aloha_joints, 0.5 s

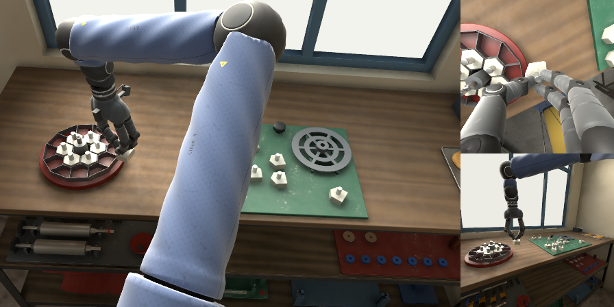R joints 115 12 -117 96 -74 24 -75, 757 1 120, -6 -11 -99, -43 -90 12, 1, tips 0 -14 176, 15 13 178, -15 4 176. Torso joints 598. Base. Camera -4 -320 986, 67 1 -74, 9 -99 7
[2.000, 0.217, -2.048, 1.669, -1.283, 0.417, -1.316, 0.00, 0.000, -0.014, 0.176, 0.015, 0.013, 0.178, -0.015, 0.004, 0.176, 0.598, 0.000, 0.000, 0.000]

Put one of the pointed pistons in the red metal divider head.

[1.965, 0.110, -2.059, 1.583, -1.244, 0.424, -1.255, 0.00, 0.000, -0.009, 0.174, 0.015, 0.004, 0.175, -0.015, 0.004, 0.176, 0.599, 0.000, 0.000, 0.000]
